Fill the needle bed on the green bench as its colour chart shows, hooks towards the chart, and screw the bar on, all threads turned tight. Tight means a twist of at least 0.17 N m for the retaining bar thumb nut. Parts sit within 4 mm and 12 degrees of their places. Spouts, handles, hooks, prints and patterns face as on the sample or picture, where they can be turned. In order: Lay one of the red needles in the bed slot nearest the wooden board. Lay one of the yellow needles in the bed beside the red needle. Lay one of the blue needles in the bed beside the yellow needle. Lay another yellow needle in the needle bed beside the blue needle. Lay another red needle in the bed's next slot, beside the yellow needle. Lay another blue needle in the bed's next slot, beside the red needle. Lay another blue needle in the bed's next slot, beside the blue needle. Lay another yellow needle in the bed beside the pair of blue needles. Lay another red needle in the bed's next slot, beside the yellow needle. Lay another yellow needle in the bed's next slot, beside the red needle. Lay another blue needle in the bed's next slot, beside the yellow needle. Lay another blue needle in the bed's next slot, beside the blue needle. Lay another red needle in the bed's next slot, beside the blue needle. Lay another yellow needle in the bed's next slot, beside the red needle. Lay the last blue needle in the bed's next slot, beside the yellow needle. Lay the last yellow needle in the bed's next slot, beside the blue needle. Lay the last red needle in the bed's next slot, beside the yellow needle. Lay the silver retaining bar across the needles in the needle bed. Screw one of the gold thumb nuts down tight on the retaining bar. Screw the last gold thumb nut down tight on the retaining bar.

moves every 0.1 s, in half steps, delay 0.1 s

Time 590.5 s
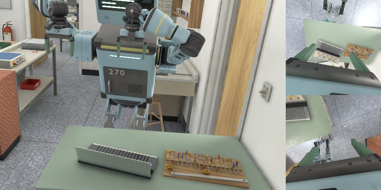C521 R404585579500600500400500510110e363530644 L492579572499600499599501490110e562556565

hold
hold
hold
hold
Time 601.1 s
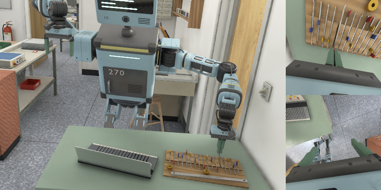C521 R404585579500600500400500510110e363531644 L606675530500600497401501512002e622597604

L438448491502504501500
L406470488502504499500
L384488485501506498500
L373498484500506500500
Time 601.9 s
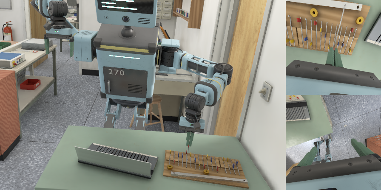C521 R404585579500600500400500510110e363530644 L564666524501600498402501519002e611595587

L373500484500504500500
L372500482500506500500e422504438
L376502483500506500500e413502440
L392516486500504500500
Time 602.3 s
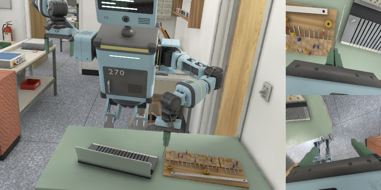C521 R404585579500600500400500510110e363530644 L536666521500600498403501523002e596597573

L413534490499504502500
L450542494
L482536497
L498524499500500500500
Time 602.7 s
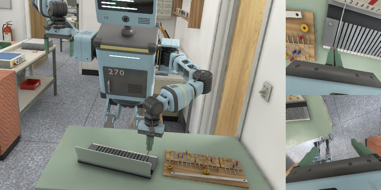C521 R404586579500600500400500510110e363530644 L521673519500600499403500525002e581601565

L500508500
hold
hold
L499506498498500501500
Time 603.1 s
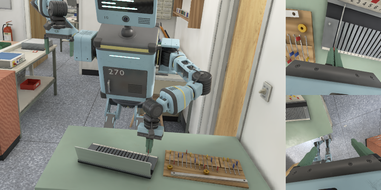C521 R404585579500600500400500510110e363530644 L521675519500600499403500525002e581602565

L498514493495500503500
L499520496493500502500
L501520498493500502500
L500518500
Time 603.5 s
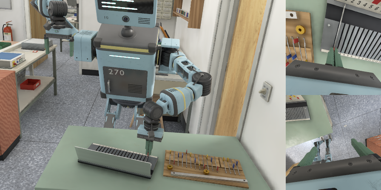C521 R404585579500600500400500510110e363530644 L520679518498600495403500525002e581604566

L500514500498500501500
L501510504
L502506509500500500500
L502506507504500499500
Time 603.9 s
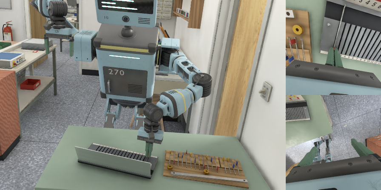C521 R404585579500600500400500510110e363530644 L521681519498600493403500525002e582605566

L501504502507500498500
L500504500507500498500
L500502500505500497500
L500500500502500499500
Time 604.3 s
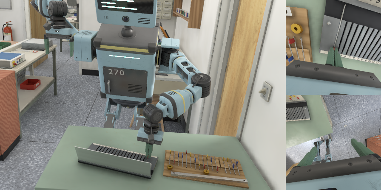C521 R404585579500600500400500510110e363530644 L521682519499600498403500525002e581606566

hold
L500502500502500501500
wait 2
L499502502502500499510
L499500502502500499506
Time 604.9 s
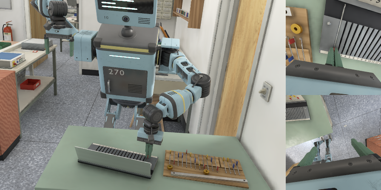C521 R404585579500600500400500510110e363530644 L521682519499600498403500525002e580606566

L500498500
L501484498
L500468500
L502454501
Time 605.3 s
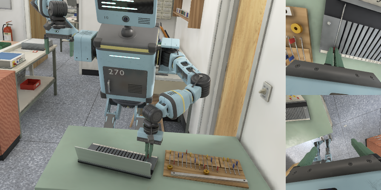C521 R404585579500600500400500510110e363530644 L521681519500600499403500525005e580605565

L508448500
L527444499
L555448503500498500500e548466520
L588466506500496500500e567472534
